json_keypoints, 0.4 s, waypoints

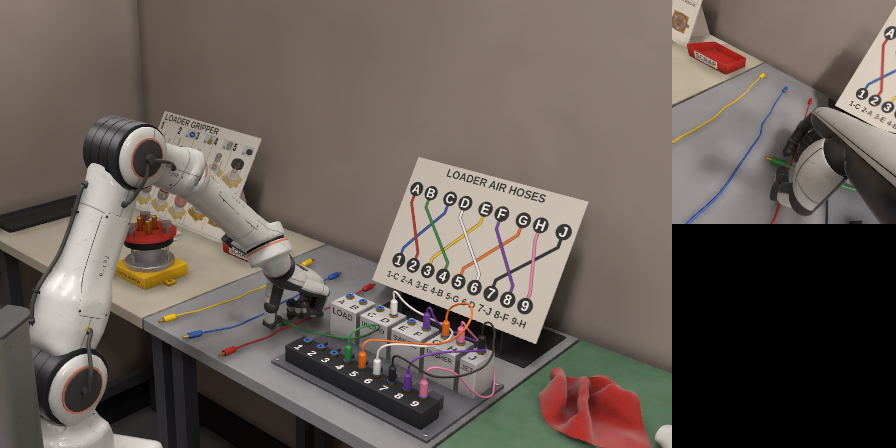R 656 -181 5, 9 19 -98, 89 -45 -1, 8, tips 24 46 154, 25 89 157, 9 61 105, -14 57 93, -31 56 84. Base. Camera -938 -658 890, 91 21 -36, 23 -97 2
{"arm": {"points": [644.6, -204.3, 122.6, 643.1, -174.6, 5.5, 668.1, -187.3, 5.3], "thumb": [24.2, 45.6, 154.4], "index": [24.7, 88.5, 156.9], "middle": [8.8, 61.3, 104.8], "ring": [-14.2, 57.4, 93.4], "little": [-30.7, 55.9, 84.2]}, "base": [0.0, 0.0, 0.000]}

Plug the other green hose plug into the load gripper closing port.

{"arm": {"points": [645.2, -202.9, 112.3, 644.3, -172.8, -4.7, 669.3, -185.4, -4.8], "thumb": [23.5, 45.8, 154.5], "index": [24.7, 88.4, 156.5], "middle": [8.7, 61.6, 105.3], "ring": [-14.2, 57.3, 93.4], "little": [-30.4, 56.0, 84.3]}}
